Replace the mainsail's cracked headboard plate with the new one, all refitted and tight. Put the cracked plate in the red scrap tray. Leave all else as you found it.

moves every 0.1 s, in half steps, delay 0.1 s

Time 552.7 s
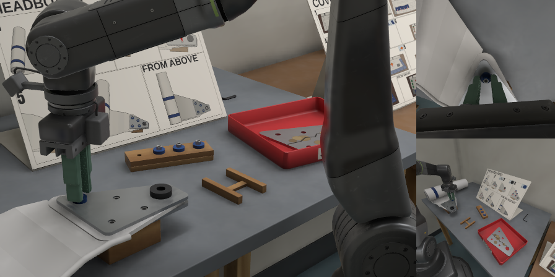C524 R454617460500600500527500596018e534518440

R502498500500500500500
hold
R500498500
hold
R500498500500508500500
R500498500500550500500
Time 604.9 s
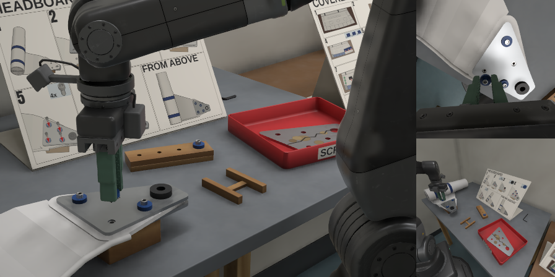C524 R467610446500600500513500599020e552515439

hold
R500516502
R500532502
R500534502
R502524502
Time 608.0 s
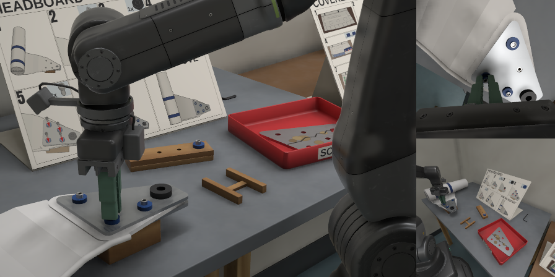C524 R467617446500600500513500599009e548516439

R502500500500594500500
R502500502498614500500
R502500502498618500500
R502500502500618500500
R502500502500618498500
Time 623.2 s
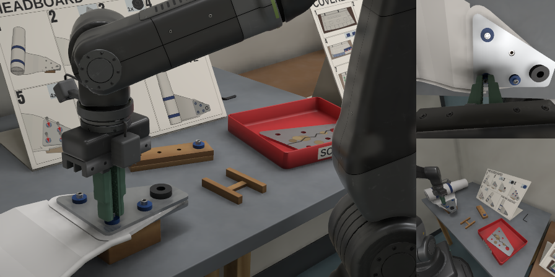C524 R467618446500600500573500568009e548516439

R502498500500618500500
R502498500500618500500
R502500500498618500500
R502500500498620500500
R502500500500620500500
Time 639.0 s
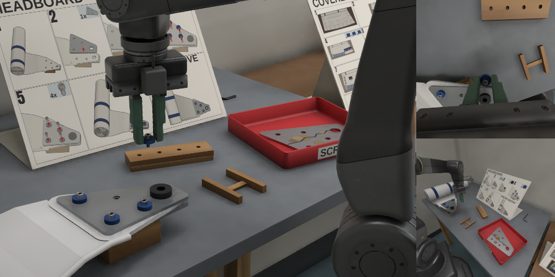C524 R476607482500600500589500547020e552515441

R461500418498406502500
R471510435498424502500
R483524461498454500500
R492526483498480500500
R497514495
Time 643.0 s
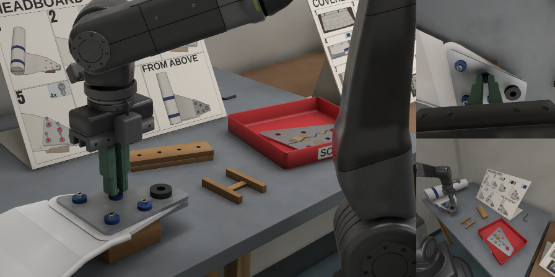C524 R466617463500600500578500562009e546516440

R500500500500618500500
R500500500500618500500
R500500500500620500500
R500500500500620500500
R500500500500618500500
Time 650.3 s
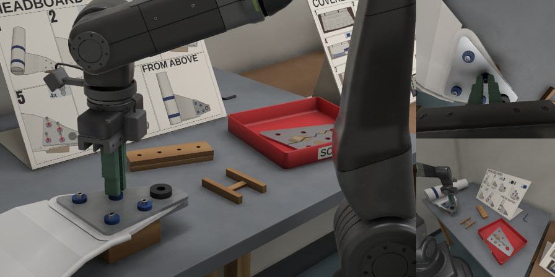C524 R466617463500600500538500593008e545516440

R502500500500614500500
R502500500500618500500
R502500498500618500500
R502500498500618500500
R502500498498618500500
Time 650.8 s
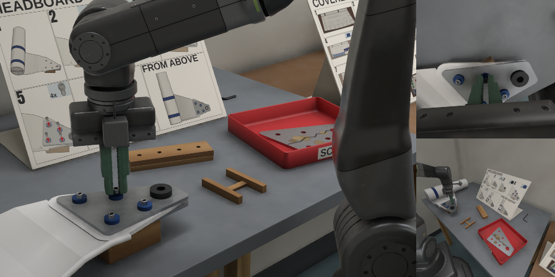C524 R466617463500600500599500512008e546516440

R502500498498620500500
R500500498500620500500
R500500500500618500500
R500500500498618500500
R500500500500618502500
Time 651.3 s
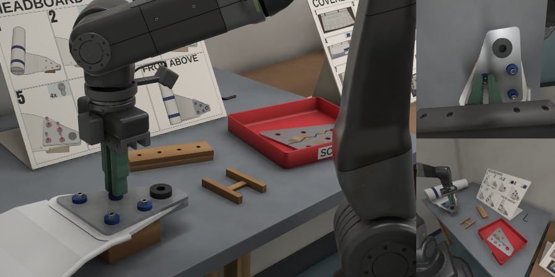C524 R467617463500600500554500416008e545516440

R500500500500618502500
R500500500500620500500
R500500500498620500500
R500500500498618502500
R500500500500618502500
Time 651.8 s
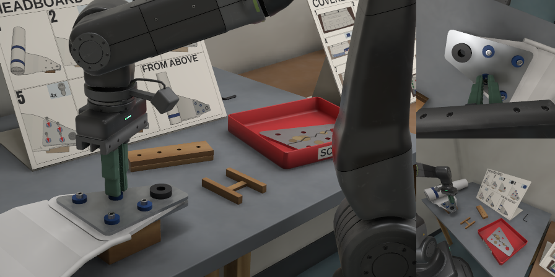C524 R467617462500600500448500415008e545516440

R500500500500618500500
R500500502500618500500
R500500502500620500500
R502500502500620500500
R502500502500618500500
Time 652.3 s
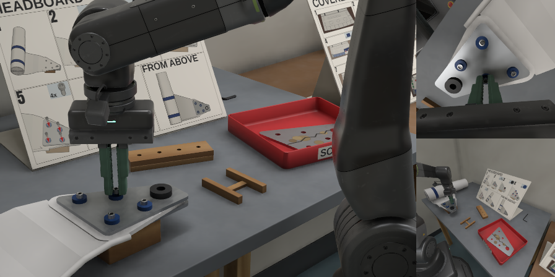C524 R466617462500600500400500509008e545516440

R502500502500618500500
R502500500500618500500
R502500500500618500500
R502500500500610500500
R502500500500570500500
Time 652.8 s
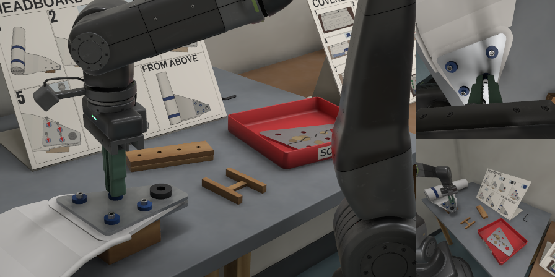C524 R466617462500600500463500593008e545516440

R502500500500526500500
hold
hold
R502500500500500500510
hold
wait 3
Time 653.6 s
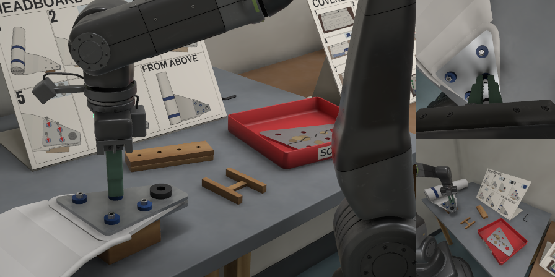C524 R466617462500600500484500599008e545516440

hold
R502498500500492500500
R502498500500450500500
R500498500500406500500
R500500502500386500500
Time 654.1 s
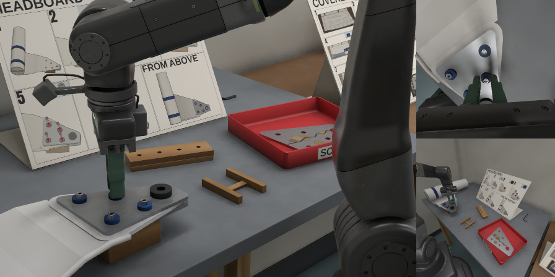C524 R467617462500600500468500595018e545516440

R502500502500382500500
R502500500500380500500
R502498500500380500500
R502500500500382500500
R502500500500382500500
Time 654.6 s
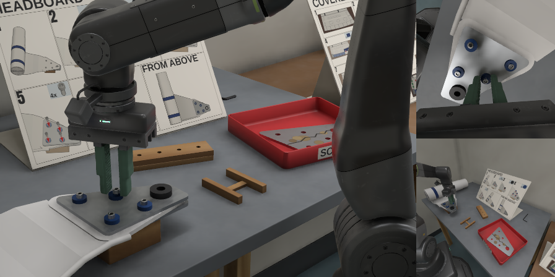C524 R466617462500600500401500515018e545516440

R500500500500382500500
R500498500500382500500
R502498500500380500500
R502500500500380500500
R502500502500382500500
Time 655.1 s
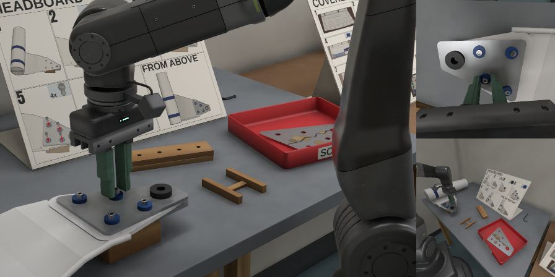C524 R466617462500600500443500418018e546516440

R502500502500382500500
R502498500500382500500
R500500500500382500500
R500500500500380500500
R502500500500380500500
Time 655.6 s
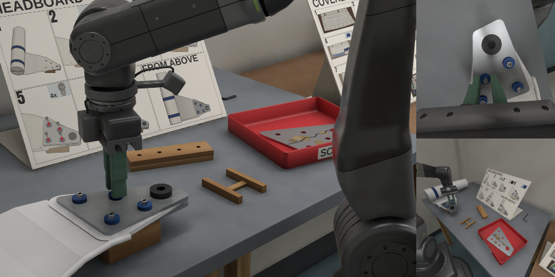C524 R466617462500600500548500413018e545516440

R502498500502382500500
R502498500502382500500
R502500500500382500500
R502500500500382500500
R500500502500382500500
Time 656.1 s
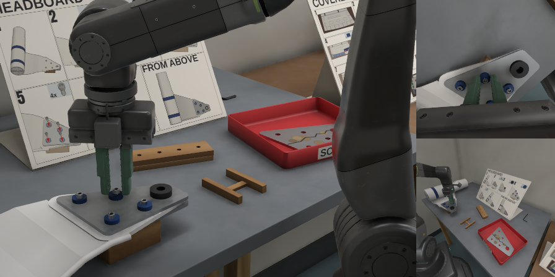C524 R467617462500600500600500505018e545516440

R500498500500380500500
R502500500500380500500
R502500500500390500500
R502500502500432500500
R502498500500476500500
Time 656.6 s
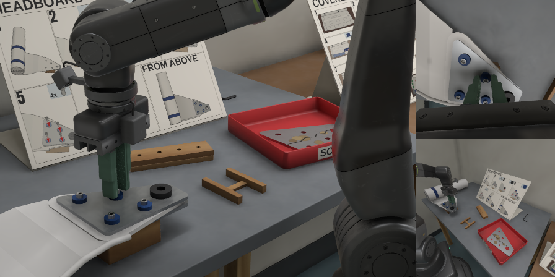C524 R467618462500600500541500591018e545516440

R502498500
hold
R500500500500500502482
hold
hold
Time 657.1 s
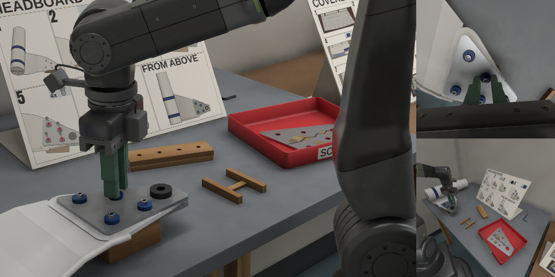C524 R466617462499600500531500595018e546516440

hold
hold
hold
R502500500498508500500
R502500500498550500500
R502500500500594500500
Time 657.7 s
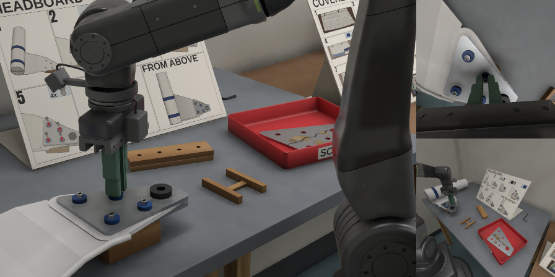C524 R467617462500600500538500593009e546516440

R502500500500614500500
R502500500500618500500
R502500500500618500500
R502500500498618500500
R502500500498618500500
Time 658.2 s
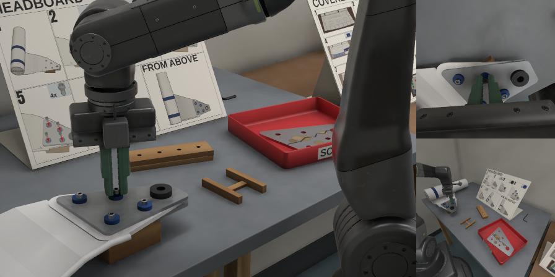C524 R466618462500600500599500512009e546516440

R502500500500620500500
R502500500500620500500
R502500500500618500500
R502500500498618500500
R502500500498618500500
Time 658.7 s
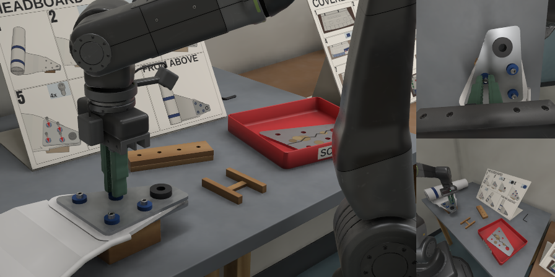C524 R466618462500600500554501416009e546516440

R502500500498618500500
R502500500500618500500
R502500500500620500500
R502500500498620500500
R502500500498618500500
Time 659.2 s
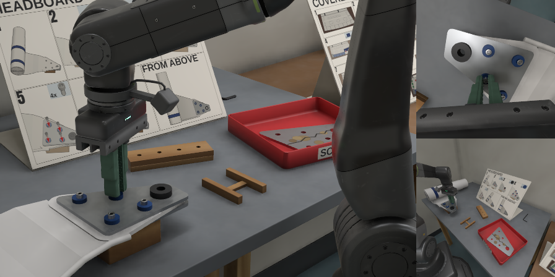C524 R466618463500600500448500415009e545516440

R502500500500618500500
R502500500500618500500
R502500500500618500500
R502500500500620500500
R502500500500620502500
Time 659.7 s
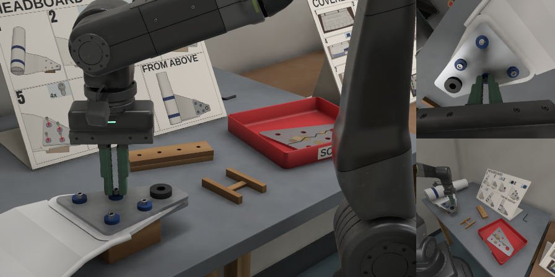C524 R466618463500600500400500509009e545516440

R502500500500618502500
R502500500500618500500
R502500500500618500500
R502500500500610500500
R500500500500570500500
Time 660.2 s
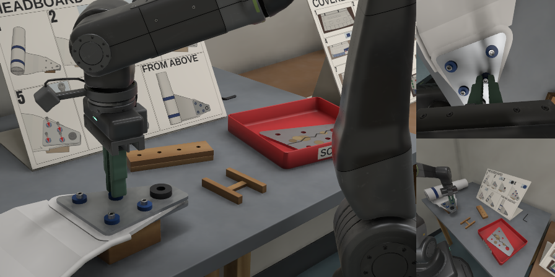C524 R467618463500600500463500593009e545516440

R500500500500526500500
hold
hold
R500500500500500502510
R500500500500500502509
hold
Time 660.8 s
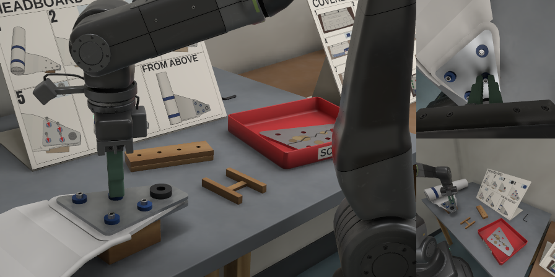C524 R467618463500600500484500599009e545516440

hold
hold
R502498500
R502498500500492500500
R502500500500450500500
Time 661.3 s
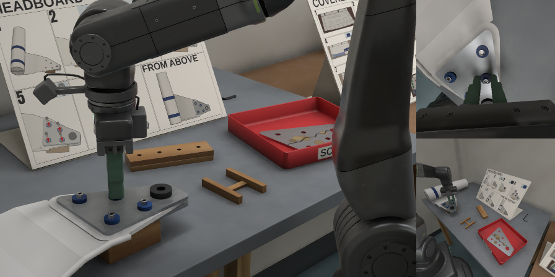C524 R466618462500600500484500599018e546516440

R502500500500406500500
R502500500500386500500
R502498502500382500500
R500500502500382500500
R500500500500382500500
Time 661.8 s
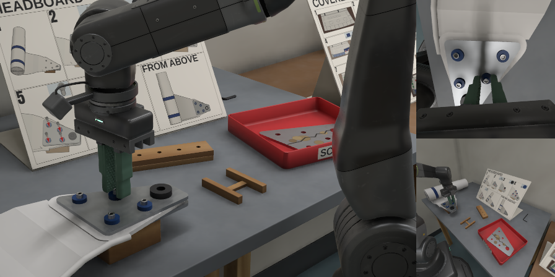C524 R467618462500600500417500556018e546516440

R502500500500382500500
R502498500500380500500
R502498500500380500500
R500500500500382500500
R502500500500382500500
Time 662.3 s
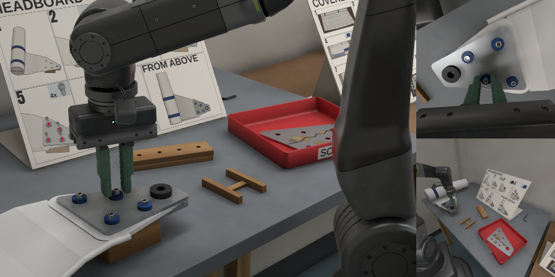C524 R466618462500600500413500451018e545516440

R502500500502382500500
R502498500502382500500
R500498500500382500500
R500500502500382500500
R502500502500382500500
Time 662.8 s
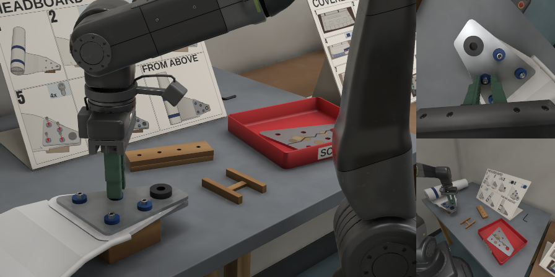C524 R466618462500600500505500400018e546516440

R502500500500382500500
R502500500500382500500
R502500500500382500500
R502498500500382500500
R500498500500382500500
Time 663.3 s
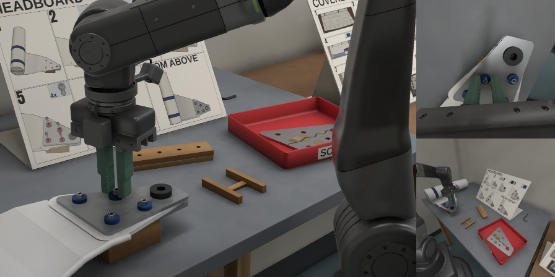C524 R467618462500600500592500460018e545516440

R500500500502380500500
R502500500500380502500
R502498500500382502500
R502498502500382500500
R500500500500390500500
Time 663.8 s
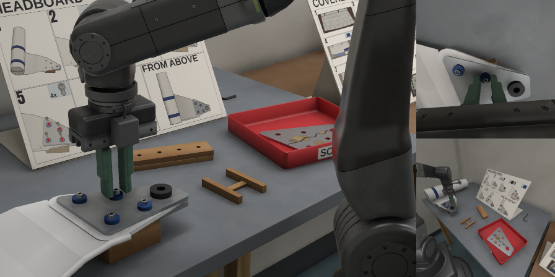C524 R466618462500600500576500565018e546516440

R500500500500432500500
R502500500500476500500
hold
hold
R502498500500500500482
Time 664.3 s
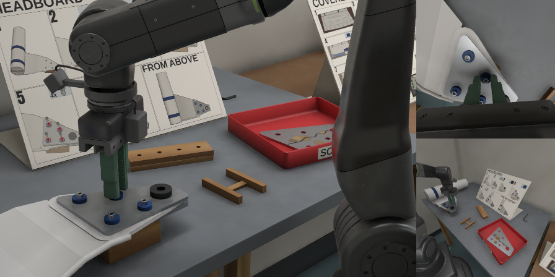C524 R466618462500600500533500595018e545516440

hold
hold
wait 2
R500500500
R500500500500508500500
R500500500500550500500
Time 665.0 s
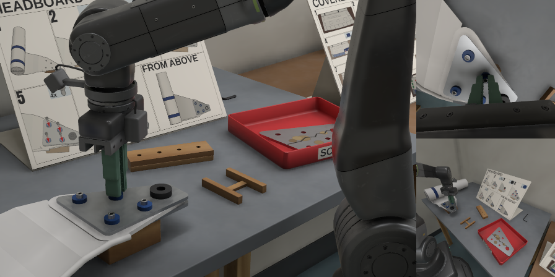C524 R467618462500600500533500595008e545516440

R500500500500594502500
R500500500500614502500
R500500502500618500500
R502500502500618500500
R502500502500618500500
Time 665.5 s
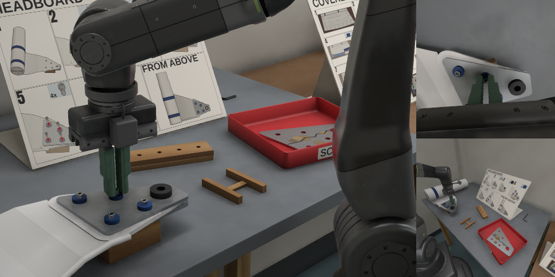C524 R466618462500600500591500542008e545516440

R502500502500618500500
R502500502500618500500
R502500502500618500500
R502500500500618500500
R502500500498618500500
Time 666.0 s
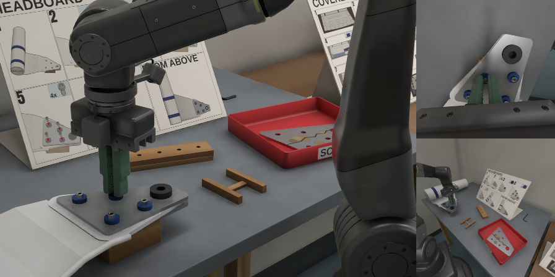C524 R466618462500600500578500438008e545516440

R502500500498618500500
R502500500500620500500
R502500500500620500500
R502500500498618500500
R502500500498618500500
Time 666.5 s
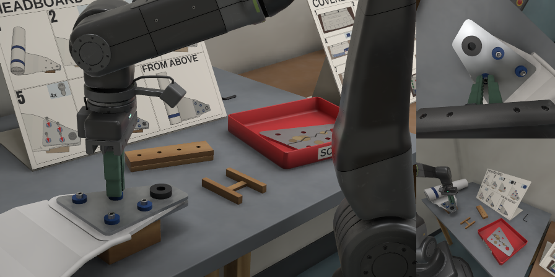C524 R466618463500600500478500402008e545516440

R502500500500618500500
R502500500500618500500
R502500500500618500500
R502500498500618500500
R502500498500618502500
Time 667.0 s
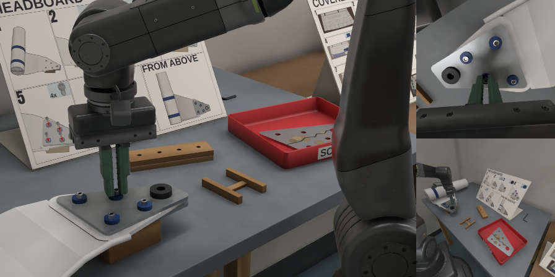C524 R466618463500600500403500476008e545516440

R502500498498618502500
R502500498498618500500
R500500500500618500500
R500500500500618500500
R500500500500610500500
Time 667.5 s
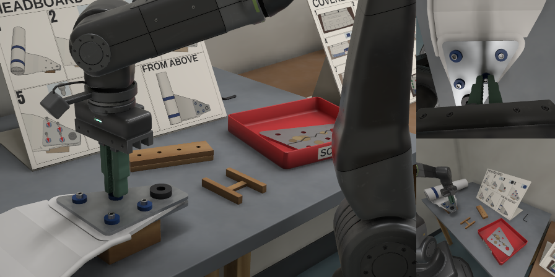C524 R467618463500600500435500576008e545516440

R500500500500570502500
R500500500500526502500
hold
hold
R500500500500500500510
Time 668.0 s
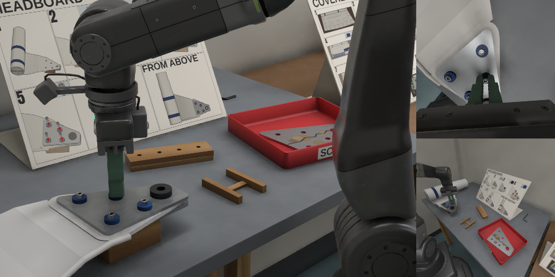C524 R467618463500600500484500599008e545516440

R500500500500500500509
hold
hold
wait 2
R504496503500498500500
R507480507500494500500
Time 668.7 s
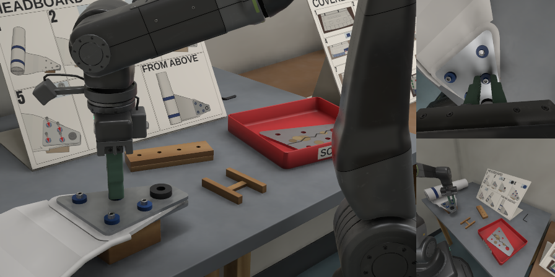C524 R466618462500600500484500599017e545516440

R516464518500484500500
R540470546501460496500
R562484576503436494500
R572494591503424494500
R575500594505420495500
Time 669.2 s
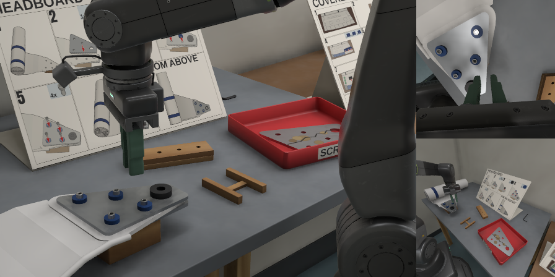C524 R474612472502600501456500590017e551515440

R575502596507418495500
R575502596507418495500
R573502597507418495500
R571502599508418497500
R564502600508416497500
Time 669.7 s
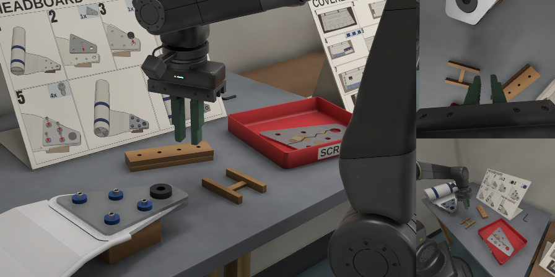C524 R493612498502600507406499535017e556515440

R558502603510416499500
R551502608510416499500
R545502611510414501500
R534502614508414501500
R528502615508416503500
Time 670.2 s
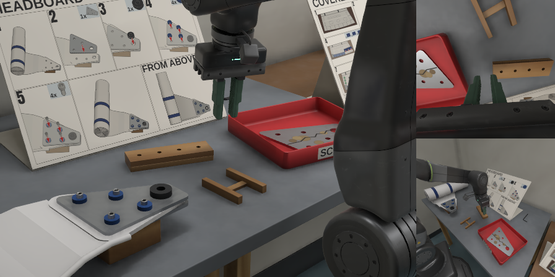C524 R508613526493599513409499458017e552516445

R520502616507416505500
R514502615507416505500
R508502614505416505500
R504502614503418507500
R502502613503420507500
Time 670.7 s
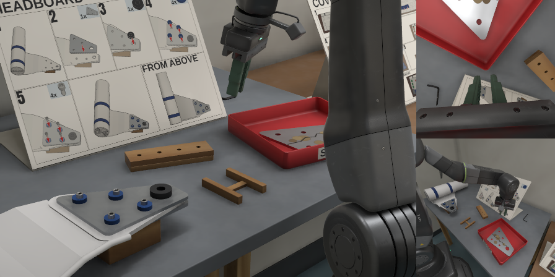C524 R512613558480598506467499406017e543521470

R500502613503420507500
R500502611501418506500
R503504607499420508500
R502518597499428506500
R502534583499438506500
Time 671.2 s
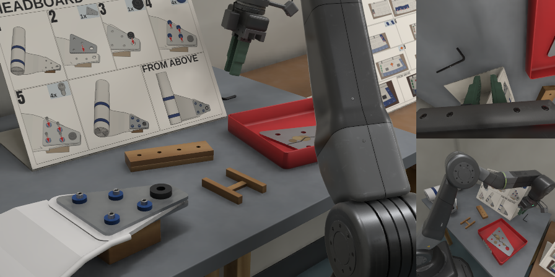C524 R512614589475596488541499409017e537539505

R501544549499462504500
R500544514
R499524496
hold
hold
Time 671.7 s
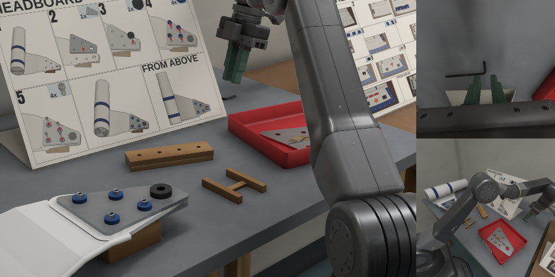C524 R513624600477595480566500425017e535554520

hold
hold
R498498498
R497498495
hold
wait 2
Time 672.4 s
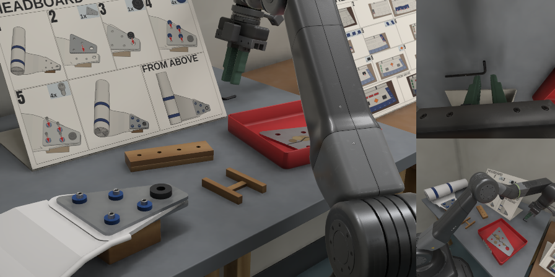C524 R512624600477595480566500425017e534554519

R498520498
R496540497500500498500
R498542498
R500528498
R500512498
hold
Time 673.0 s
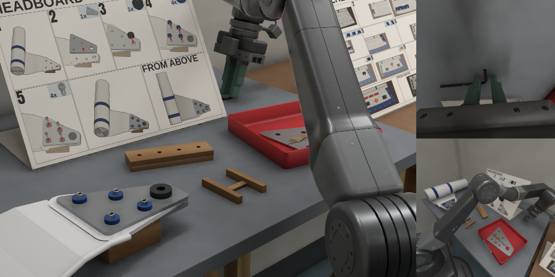C524 R512632600478596480566499425017e534555521

hold
R500498498
R500498498500500500483
hold
hold
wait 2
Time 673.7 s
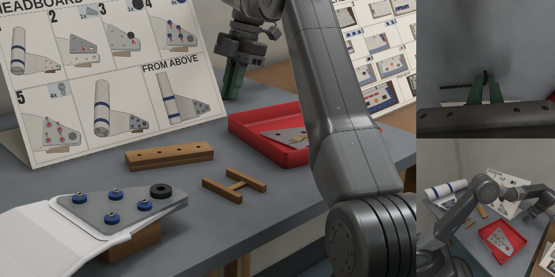C524 R512632600478596480566499425005e534556521

hold
R500496498
R500486498
R500470498
R500454498
R500446498
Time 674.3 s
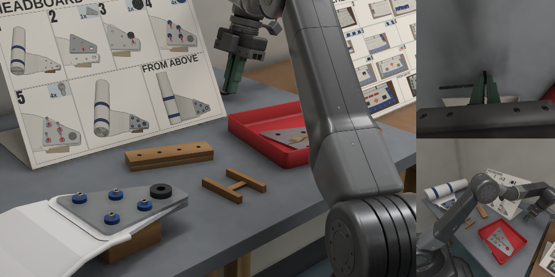C524 R512628600478596480566500425004e534555520

R500452498
R500462498
R500478498
hold
hold
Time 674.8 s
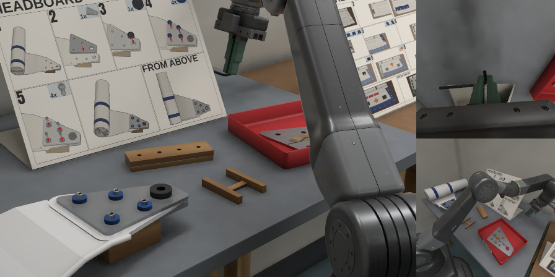C524 R512619600478596480566500425004e534553519

hold
hold
R507490469495514495500
R513482437487530490500
R517472408478546487500
R520470392468558485500
